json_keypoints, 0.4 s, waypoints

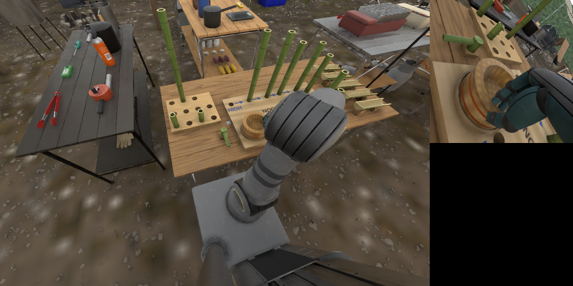R 306 -198 91, 10 5 -99, 82 56 11, 10, tips 12 26 104, 18 48 106, 3 49 105. Base. Head -17 59. Camera 4 138 593, 50 -15 -85, -29 -96 0
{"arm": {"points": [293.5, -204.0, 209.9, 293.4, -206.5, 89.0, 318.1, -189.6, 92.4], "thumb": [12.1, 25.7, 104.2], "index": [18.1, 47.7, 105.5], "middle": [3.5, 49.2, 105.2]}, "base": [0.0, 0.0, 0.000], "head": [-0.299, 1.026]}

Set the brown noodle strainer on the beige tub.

{"arm": {"points": [293.3, -204.0, 208.7, 290.6, -208.2, 87.4, 320.0, -188.0, 91.4], "thumb": [11.8, 22.2, 104.5], "index": [17.8, 50.2, 105.6], "middle": [3.4, 52.7, 105.5]}, "base": [0.0, -0.1, 0.000], "head": [-0.296, 1.027]}
